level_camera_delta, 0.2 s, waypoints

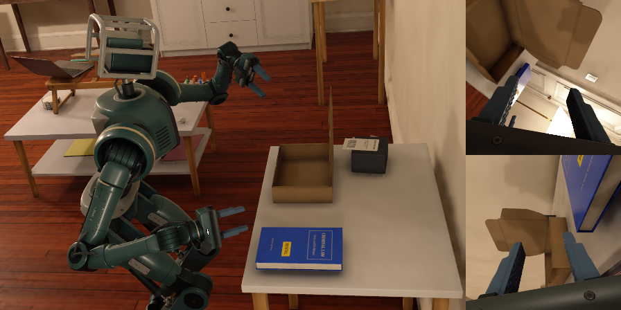R -90 970 1320, 93 5 35, 5 96 -26, 47. L 13 795 1820, 55 37 -74, 32 -92 -23, 59. Base. Camera 1068, -6 50 86, 99 12 0

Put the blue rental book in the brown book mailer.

R494520480514524510500 L484516459493508519500 B500500500
